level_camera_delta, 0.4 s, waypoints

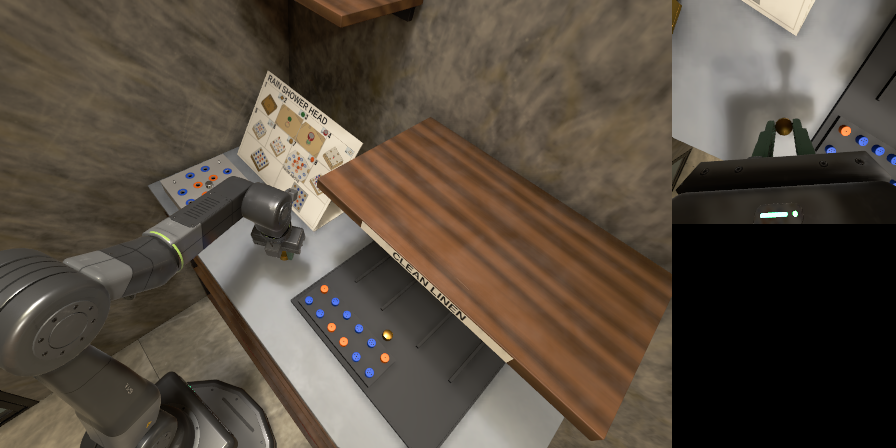R -62 716 442, 9 99 15, 97 -5 -24, 24. Base. Camera 803, 8 79 60, 100 -10 0

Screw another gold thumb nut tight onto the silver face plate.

R394500561498452508476
